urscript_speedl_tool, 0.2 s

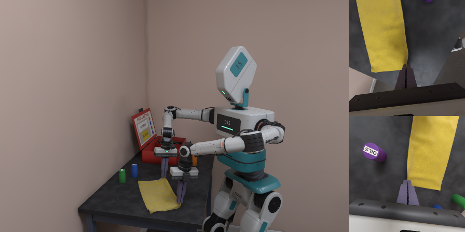R -62 633 1413, -8 99 -10, -95 -11 -29, 2. L 28 633 1126, -13 99 3, 95 11 30, 2. Base. Camera 669, 0 19 98, 100 0 0

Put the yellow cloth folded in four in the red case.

speedl(in_tool([-0.002, -0.062, 0.041, 0.13, 0.01, -0.01]), a=5) # right
rq_move(255) # right
speedl(in_tool([-0.002, 0.063, 0.039, -0.14, 0.01, -0.01]), a=5) # left
rq_move(252) # left
set_base([0.000, 0.000, 0.00])
